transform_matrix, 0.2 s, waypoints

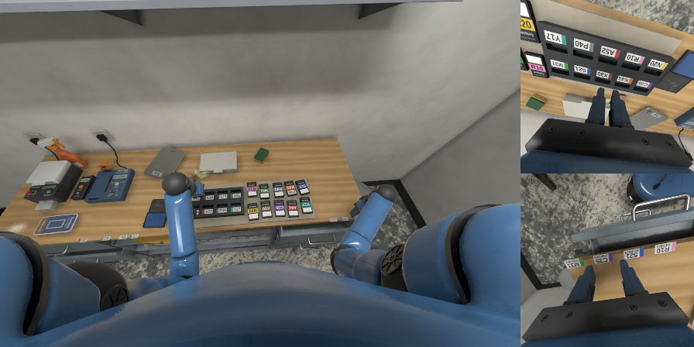R 367 -503 39, 0 0 -100, -2 100 0, 46. L 444 247 184, 30 2 -95, -8 100 0, 13. Base. Camera 100 -4 869, 54 -3 -84, -6 -100 0
right matrix: -1.000 -0.022 0.003 0.367 -0.022 1.000 0.000 -0.503 -0.003 0.000 -1.000 0.039; gripper: 0.046
left matrix: -0.952 -0.081 0.296 0.444 -0.078 0.997 0.021 0.247 -0.297 -0.003 -0.955 0.184; gripper: 0.013
base: 0.000 0.000 0.000

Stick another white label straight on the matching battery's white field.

right matrix: -1.000 -0.021 0.004 0.360 -0.021 1.000 -0.001 -0.504 -0.004 -0.001 -1.000 0.037
left matrix: -0.952 -0.081 0.296 0.444 -0.078 0.997 0.022 0.247 -0.297 -0.003 -0.955 0.184
